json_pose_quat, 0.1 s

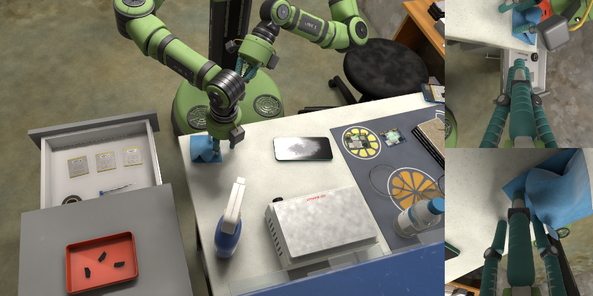R 564 -214 274, 0 2 -100, -14 -99 -2, 43. L 453 -152 345, 59 -58 -57, 40 -40 82, 2. Camera 1010 -369 1051, -48 17 -86, 25 97 5
{"right": {"position": [0.564, -0.214, 0.274], "rotation": [0.008, -0.998, 0.069, 0.000], "gripper": 0.043}, "left": {"position": [0.453, -0.152, 0.345], "rotation": [0.429, 0.817, 0.339, 0.180], "gripper": 0.002}}

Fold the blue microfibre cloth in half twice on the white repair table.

{"right": {"position": [0.561, -0.246, 0.273], "rotation": [0.008, -0.999, 0.042, 0.000]}, "left": {"gripper": 0.000}}
